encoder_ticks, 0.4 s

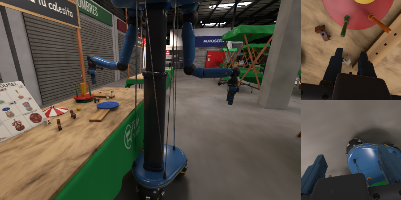R joints 96 -1 96 0 -94 4, 42 -562 856, 0 0 -100, -98 18 0, 94. L joints 88 13 94 0 -107 26, 99 646 947, 0 0 -100, 92 40 0, 30. Torso joints 793. Base. Camera -1096 -176 1168, 94 20 -28, 21 -98 1
3143,2033,3135,2047,979,2094,94,3044,2195,3120,2048,827,2345,30,793,0,0,2048

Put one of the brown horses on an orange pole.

3142,2033,3135,2047,979,2094,94,3148,2121,3074,2048,949,2572,30,793,0,0,2048
